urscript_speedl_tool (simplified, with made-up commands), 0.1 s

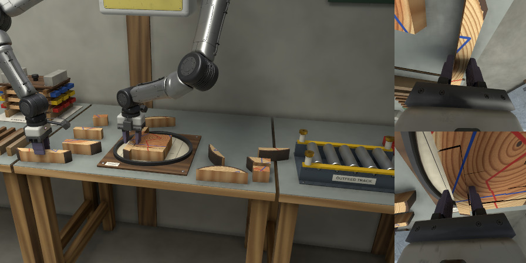R -242 588 1250, 0 100 0, 99 0 -17, 36. L -571 603 1184, 1 100 0, -6 0 -100, 29. Base. Camera 1454, 1 40 92, 100 -2 0

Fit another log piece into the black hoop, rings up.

right: speedl(in_tool([0.000, 0.000, 0.000, 0.00, 0.00, 0.00]), a=5)
right: rq_move(139)
left: speedl(in_tool([0.000, 0.000, 0.000, 0.00, 0.00, 0.00]), a=5)
left: rq_move(218)
set_base([0.000, 0.000, 0.00])
